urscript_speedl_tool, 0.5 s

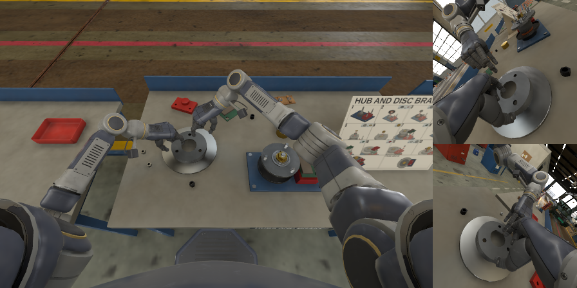R -54 550 405, -16 99 -7, -92 -17 -35, 34, tips 15 13 124, 15 81 126, 6 43 74, -10 40 66, -22 39 60. L -170 590 369, 18 98 7, -91 19 -37, 34, tips 15 -13 124, 15 -81 125, 6 -43 74, -10 -40 66, -22 -39 60. Base. Head 0 57. Camera 654, 0 84 54, 100 0 0

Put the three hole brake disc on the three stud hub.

speedl(in_tool([-0.016, 0.005, 0.073, -0.01, 0.00, -0.02]), a=5) # right
rq_move(163) # right
set_thumb([0.000, 0.000, 0.000]) # right
set_index([0.000, 0.000, 0.000]) # right
set_middle([0.000, 0.000, 0.000]) # right
set_ring([0.000, 0.000, 0.000]) # right
set_little([0.000, 0.000, 0.000]) # right
speedl(in_tool([0.000, -0.001, 0.000, 0.00, 0.00, 0.01]), a=5) # left
rq_move(164) # left
set_thumb([0.000, 0.000, 0.000]) # left
set_index([0.000, 0.000, 0.000]) # left
set_middle([0.000, 0.000, 0.000]) # left
set_ring([0.000, 0.000, 0.000]) # left
set_little([0.000, 0.000, 0.000]) # left
set_base([0.000, 0.000, 0.000])
set_head([0.00, 0.00])
